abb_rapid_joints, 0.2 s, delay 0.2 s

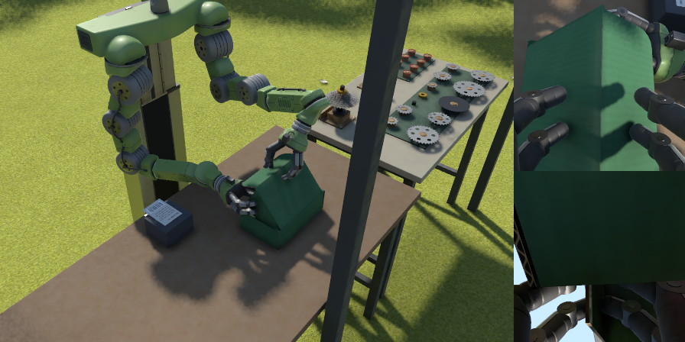R joints -18 -23 16 107 -68 -27 -6, 578 -141 912, 99 -9 6, 8 99 9, 1, tips 18 -12 144, 18 4 141, -18 8 143, -18 -9 142. L joints -10 27 72 14 93 -144 83, 572 -27 984, -13 -53 -84, -99 0 16, 57, tips 19 37 146, 18 -36 147, -18 -36 147, -18 37 146. Torso joints 616. Base. Camera 1311 -1050 2002, -49 60 -63, 77 64 1
T_ROB_R: MoveAbsJ [-17.6,-22.7,16.3,107.0,-67.6,-27.2,-6.2], vmax, fine, tool0;
T_ROB_R: g_MoveTo 0.6;
T_ROB_R: Set_thumb [18.2,-12.4,143.9];
T_ROB_R: Set_index [18.4,4.2,140.6];
T_ROB_R: Set_middle [-18.4,7.7,142.6];
T_ROB_R: Set_ring [-18.4,-8.6,142.4];
T_ROB_L: MoveAbsJ [-9.9,26.6,71.9,14.0,92.6,-144.0,83.2], vmax, fine, tool0;
T_ROB_L: g_MoveTo 57.4;
T_ROB_L: Set_thumb [18.6,37.3,146.3];
T_ROB_L: Set_index [18.4,-36.1,146.5];
T_ROB_L: Set_middle [-18.4,-36.2,146.5];
T_ROB_L: Set_ring [-18.4,36.8,146.2];
Set_torso [616.2];
Set_base [0.0,0.0,0.0];

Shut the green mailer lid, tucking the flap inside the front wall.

T_ROB_R: MoveAbsJ [-17.7,-22.6,16.4,106.9,-67.3,-27.3,-6.4], vmax, fine, tool0;
T_ROB_R: g_MoveTo 19.8;
T_ROB_R: Set_thumb [18.2,-23.6,144.7];
T_ROB_R: Set_index [18.4,20.3,143.5];
T_ROB_R: Set_middle [-18.4,21.0,144.2];
T_ROB_R: Set_ring [-18.4,-20.9,144.1];
T_ROB_L: MoveAbsJ [-9.9,26.3,71.6,14.5,92.2,-143.6,82.7], vmax, fine, tool0;
T_ROB_L: g_MoveTo 56.1;
T_ROB_L: Set_thumb [18.6,36.1,146.2];
T_ROB_L: Set_index [18.4,-36.0,146.3];
T_ROB_L: Set_middle [-18.4,-36.8,146.0];
T_ROB_L: Set_ring [-18.4,36.7,146.2];
Set_base [-0.1,0.0,0.0];
